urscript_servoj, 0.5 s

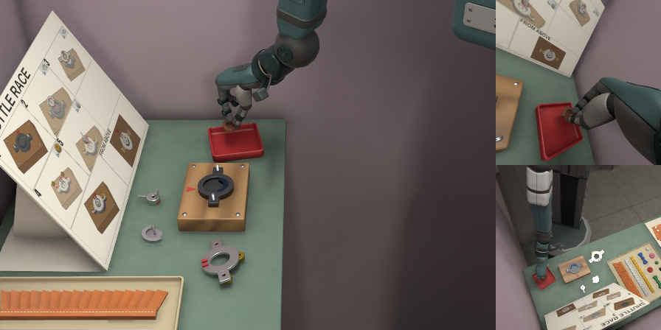R joints -3 89 82 -36 0, 626 42 69, 13 1 -99, 99 5 13, 0, tips 15 38 124, 16 54 125, 6 44 72. Torso joints 937. Base. Camera -212 913 861, 54 -59 -60, -75 -65 -4
servoj([-0.0473, 1.5614, 1.4362, -0.6364, -0.0004])
rq_move(255)
set_thumb([0.015, 0.038, 0.124])
set_index([0.016, 0.054, 0.125])
set_middle([0.006, 0.044, 0.072])
set_torso([0.937])
set_base([0.000, 0.000, 0.0000])

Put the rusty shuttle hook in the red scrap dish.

servoj([-0.0404, 1.6766, 1.3101, -0.6361, 0.0041])
set_thumb([0.015, 0.040, 0.125])
set_index([0.016, 0.053, 0.125])
